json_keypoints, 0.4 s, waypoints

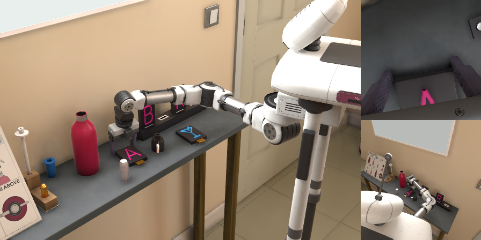R 826 127 15, 17 -8 -98, -44 -90 0, 82. Base. Camera -101 1470 1015, 39 -79 -48, -90 -44 -1
{"arm": {"points": [805.6, 136.6, 133.3, 848.4, 173.1, 15.6, 803.1, 81.2, 15.2]}, "base": [0.0, 0.0, 0.000]}

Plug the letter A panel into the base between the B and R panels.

{"arm": {"points": [804.4, 136.5, 140.7, 845.4, 167.5, 23.1, 805.1, 85.8, 22.7]}, "base": [-0.1, -0.1, 0.000]}
